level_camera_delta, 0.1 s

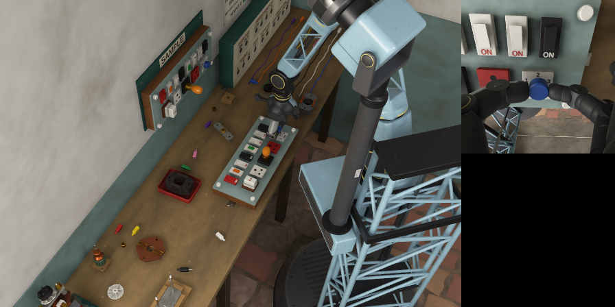R 186 1483 1338, 0 100 0, 46 0 89, 20, tips 0 -22 157, 30 100 174, 0 21 160, -30 104 172. Camera 2347, 1 77 64, 100 -1 0

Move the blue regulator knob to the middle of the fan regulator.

R508500495500500500485t500507498i500495502m500487495r500496502
